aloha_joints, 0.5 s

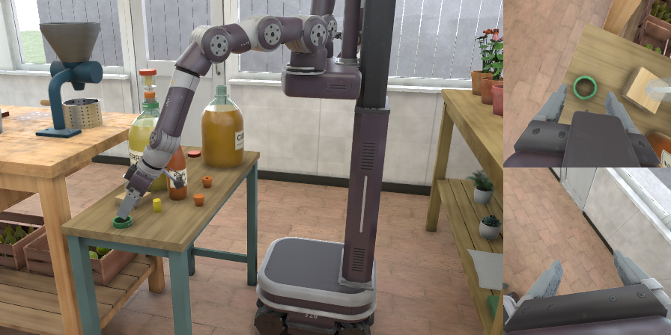R joints 120 8 52 102 96 44 -10, 15 -576 305, 45 -60 -66, -43 -80 42, 94. L joints 49 88 -2 70 -88 -20 53, 477 557 55, 52 8 -85, 17 -98 1, 74. Torso joints 710. Base. Camera -125 1517 563, 24 -91 -34, -97 -25 0
[0.859, 1.530, -0.041, 1.229, -1.537, -0.345, 0.931, 0.79, 2.090, 0.135, 0.914, 1.780, 1.684, 0.766, -0.181, 1.00, 0.710, 0.000, 0.000, 0.000]

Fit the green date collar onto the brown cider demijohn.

[0.834, 1.742, -0.144, 1.011, -1.813, -0.345, 1.247, 0.79, 2.091, 0.135, 0.914, 1.780, 1.684, 0.766, -0.181, 1.00, 0.710, 0.000, 0.000, 0.000]
